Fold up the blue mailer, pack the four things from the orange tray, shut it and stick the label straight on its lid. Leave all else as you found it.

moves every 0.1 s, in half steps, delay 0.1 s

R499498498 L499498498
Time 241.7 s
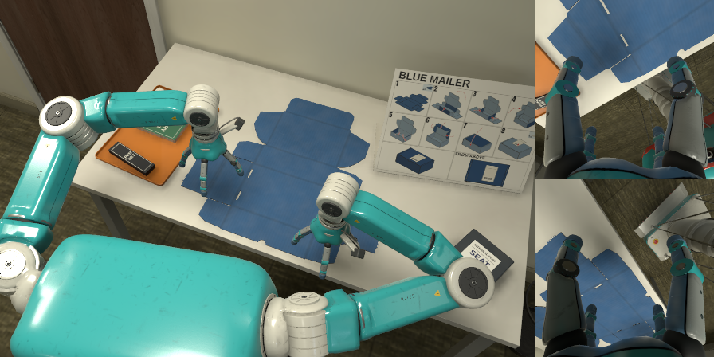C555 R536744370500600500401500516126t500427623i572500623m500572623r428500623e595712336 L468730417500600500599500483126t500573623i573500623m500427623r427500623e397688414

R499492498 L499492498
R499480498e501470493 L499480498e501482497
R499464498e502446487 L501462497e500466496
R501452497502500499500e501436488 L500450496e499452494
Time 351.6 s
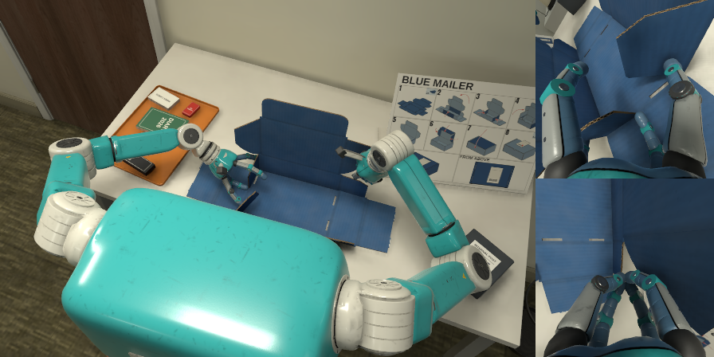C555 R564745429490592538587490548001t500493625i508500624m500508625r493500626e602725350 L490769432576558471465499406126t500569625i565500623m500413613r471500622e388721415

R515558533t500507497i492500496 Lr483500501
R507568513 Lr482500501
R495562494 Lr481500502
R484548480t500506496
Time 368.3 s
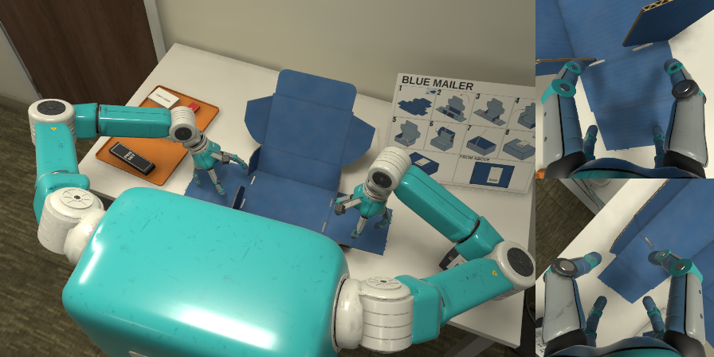C555 R556742388487599504530500595080t500453623i547500623m500547623r453500623e616709341 L470767438532595497520490403125t500569624i569500623m500431623r430500623e385697423

L497502499499476529500
L497502499499476529500
L500504500499478529500
L500504500498478529500
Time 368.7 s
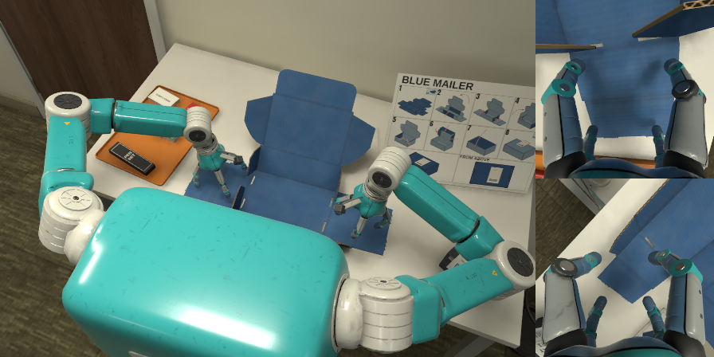C555 R556742388487599504530500595080t500453623i547500623m500547623r453500623e616709341 L469768438511599500538496408125t500569624i569500623m500431623r431500623e393696426

L499504498499478529500
L499502498501486517500
L499498498501496506500
L499496498
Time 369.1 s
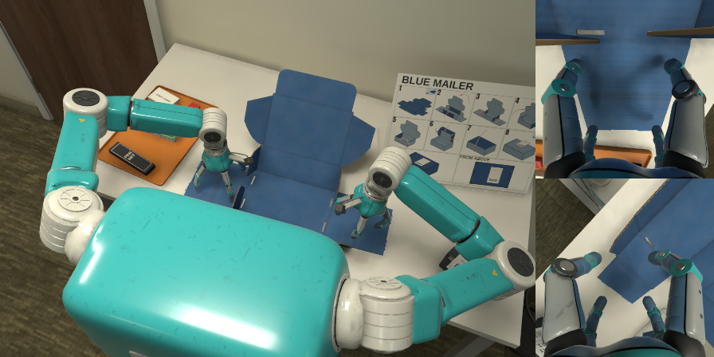C555 R556742388487599504530500595080t500453623i547500623m500547623r453500623e616709341 L469769438500600500546500411125t500569624i569500623m500431623r431500623e400695428

hold
hold
hold
R493524494 L494512501
R487554490 L490528502500502500500
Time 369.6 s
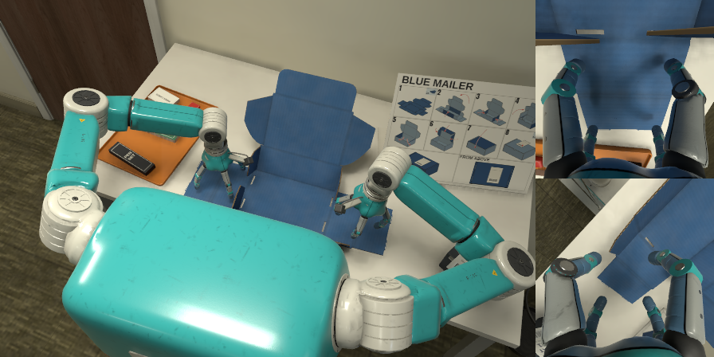C555 R555746388486599504530501595080t500453623i547500623m500547623r453500623e616710340 L468771438500600500546500411125t500569624i569500623m500431623r431500623e400696428

R484566489502502499500 L489532500
R486564489 L491526500500502500500
R490560491500502500500 L494520501
R494560496 L496516500
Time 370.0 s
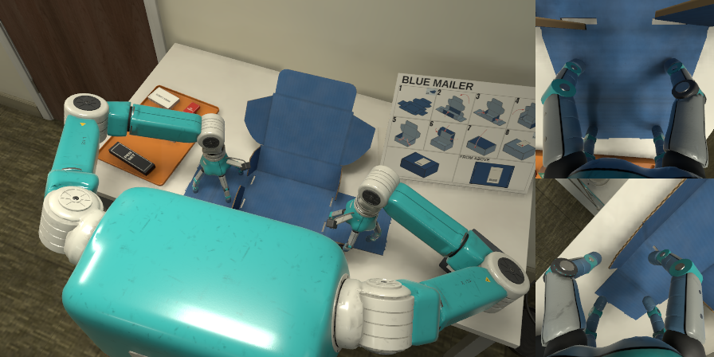C555 R552760386486599504531500595080t500453623i547500623m500547623r453500623e613718337 L467775438500600500545500411126t500570623i569500623m500431623r430500623e399699427

R502554510 L496522500
R509544526 L496526500t500499500r501500501
R517528545 L496528500
R519512559 Lt500499500i501500500
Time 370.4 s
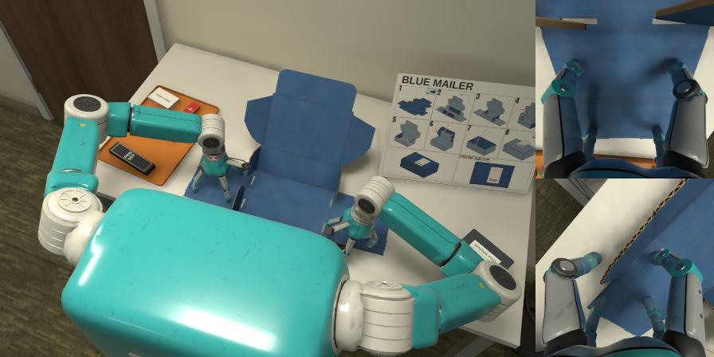C555 R554768391486599504531500595080t500453623i547500623m500547623r453500623e611721337 L467775439500600500545500411126t500570623i569500623m500430623r430500623e400699427

R513492569
R502476574 Lr502500501
R481470572 L495528498t500498500
R463472564 L495528498497502499500
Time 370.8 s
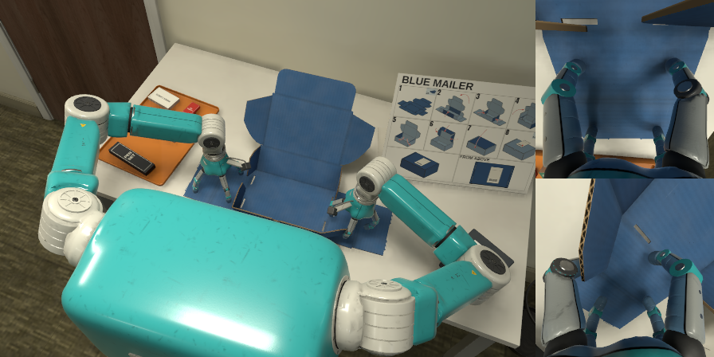C555 R554765405486599504531500595080t500453623i547500623m500547623r453500623e607720347 L467775439500600501545500411126t500570623i569500623m500430623r429500622e400699427

R445480553 Lt500498501r503500502
R434488538t500501501 Lt500498501m500502501r504500502
R427500517
R428508499 Lt500498501
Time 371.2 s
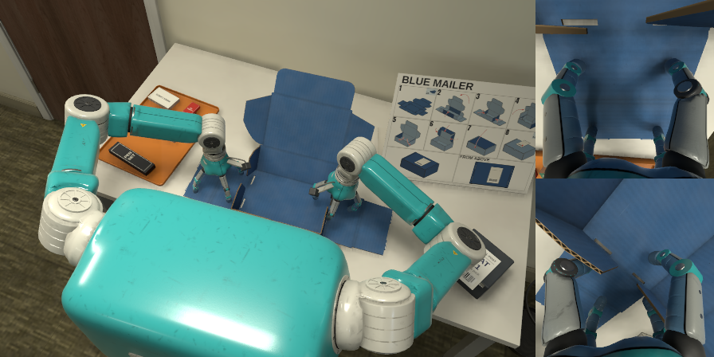C555 R539763413487599504531500595079t500454624i547500623m500547623r453500623e597721359 L467775439500600500545500410126t500570623i569500623m500430623r429500623e400699427

R437514482 Lm500503501r505500502
R452514475 Li502500500
R473510483t500499500 Lr506500502
R491504495
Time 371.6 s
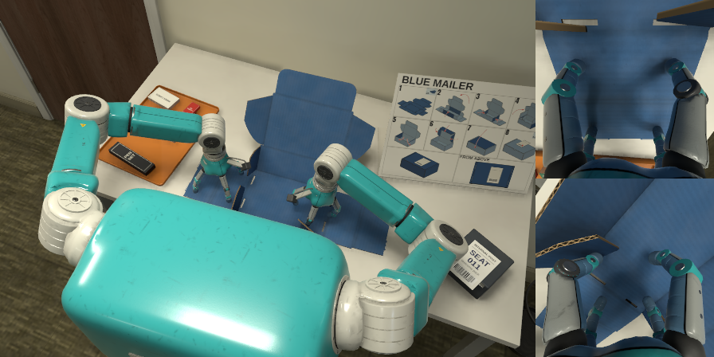C555 R530765409487599504531500595078t500455624i547500623m500547623r453500623e593724360 L467775439500600500545500410126t500569623i569500623m500430623r429500623e400699427

Rt500498499 Li502500500m500504501
Lr507500502
Rt500498499
Rt500498500
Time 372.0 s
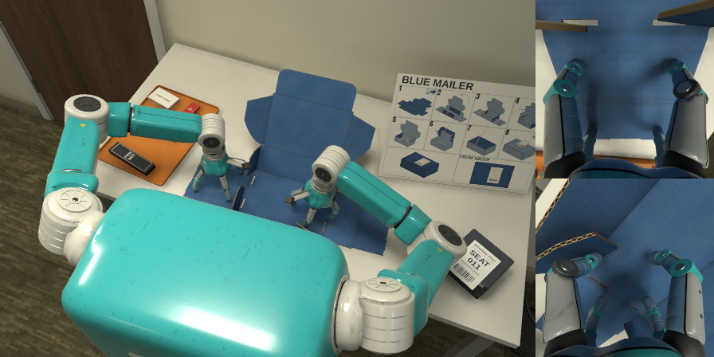C555 R530766409486599504531500595079t500454623i547500623m500547623r453500623e593725360 L467775439501600500545500410126t500569623i569500623m500430622r429500622e400699427

Rt500498500 Lm500505502r508500503
hold
Lr509500503
hold
R499498503 Lm500506502
Lr510500503
hold
